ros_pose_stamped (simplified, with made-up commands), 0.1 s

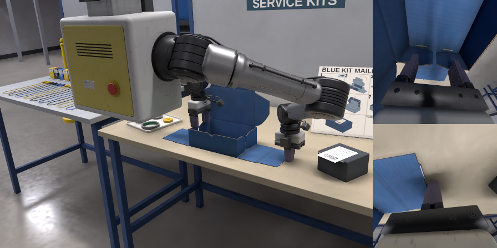R 488 -298 815, 0 -1 -100, 1 -100 1, 0. L 485 112 887, 0 0 -100, -100 1 0, 67. Base. Camera -694 -838 1416, 71 62 -33, 64 -77 -7
right_pose: {position: {x: 0.4876, y: -0.2984, z: 0.8151}, orientation: {x: 1.000, y: 0.004, z: -0.001, w: 0.007}}
right_gripper: {position: 0.0000}
left_pose: {position: {x: 0.4848, y: 0.1124, z: 0.8866}, orientation: {x: -0.702, y: 0.712, z: 0.002, w: 0.002}}
left_gripper: {position: 0.0672}
base: {forward: 0.0000, left: 0.0000, turn_left: 0.000}

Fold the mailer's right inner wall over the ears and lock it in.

right_pose: {position: {x: 0.4871, y: -0.2948, z: 0.8101}, orientation: {x: 1.000, y: 0.004, z: -0.001, w: 0.007}}
right_gripper: {position: 0.0005}
left_pose: {position: {x: 0.4835, y: 0.1133, z: 0.8757}, orientation: {x: -0.701, y: 0.713, z: 0.007, w: -0.006}}
left_gripper: {position: 0.0682}
